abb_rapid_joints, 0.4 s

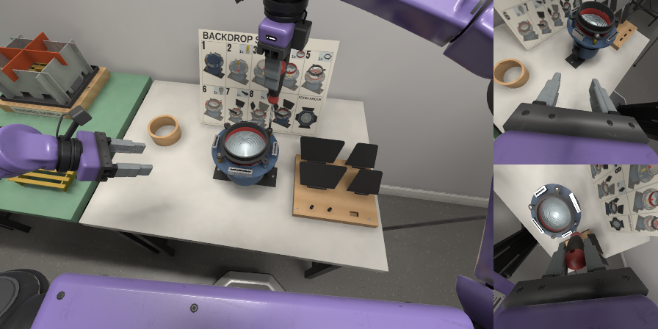R joints 119 15 79 74 79 116 -49, 522 -23 1099, 1 0 -100, 93 -37 1, 32. L joints 60 113 109 137 121 44 -69, 385 270 964, 39 -66 -64, -86 -51 0, 56. Torso joints 715. Base. Head 4 59. Camera 117 6 1415, 51 4 -86, 8 -100 0
T_ROB_R: MoveAbsJ [119.3,14.6,78.9,74.4,79.0,116.1,-48.8], vmax, fine, tool0;
T_ROB_R: g_MoveTo 32.3;
T_ROB_L: MoveAbsJ [59.6,112.7,109.0,137.5,121.1,44.3,-68.9], vmax, fine, tool0;
T_ROB_L: g_MoveTo 55.7;
Set_torso [714.7];
Set_base [0.0,0.0,0.0];
Set_head [4.5,58.9];

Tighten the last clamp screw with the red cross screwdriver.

T_ROB_R: MoveAbsJ [117.4,15.0,80.9,74.3,76.3,117.7,1.7], vmax, fine, tool0;
T_ROB_R: g_MoveTo 22.4;
T_ROB_L: MoveAbsJ [59.6,112.6,109.1,137.4,121.0,44.4,-68.7], vmax, fine, tool0;
